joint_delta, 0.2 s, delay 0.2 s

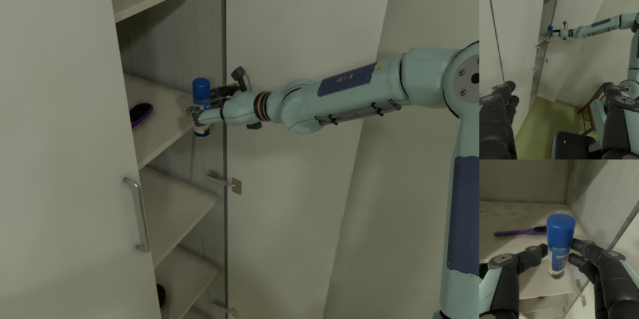R joints 71 15 35 103 115 18 -69, 650 -674 1145, 90 -24 -37, -25 -97 1, 34, tips 0 -30 176, 15 26 178, -15 27 178. L joints -6 19 -6 103 28 87 -29, 532 35 1207, -5 -93 -37, -93 -9 36, 152, tips 0 92 177, 15 -91 178, -15 -91 178. Torso joints 500. Camera 201 116 1690, 33 -72 -61, -91 -42 1

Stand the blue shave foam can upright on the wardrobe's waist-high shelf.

R479582428528526602355485t500518494i500485495m500486496 L500499500500500500500500
